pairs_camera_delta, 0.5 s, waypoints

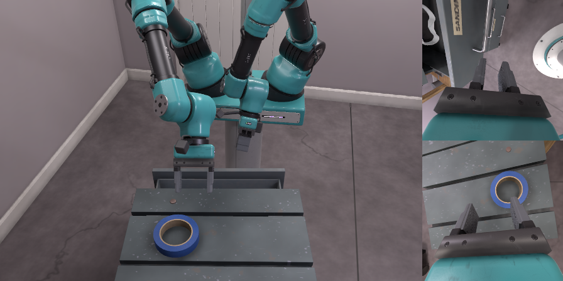R -41 114 956, -1 100 -6, -100 -1 6, 64. L 104 19 1321, -20 96 21, 4 -20 98, 27. Camera 992, -3 -77 -63

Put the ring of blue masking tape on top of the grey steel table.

R: position x=+1 y=-9 z=+2 rotation rx=+0.2 ry=+0.0 rz=+0.4 grip=+17 | L: position x=+4 y=-8 z=+2 rotation rx=+0.2 ry=-0.5 rz=+0.2 grip=+40
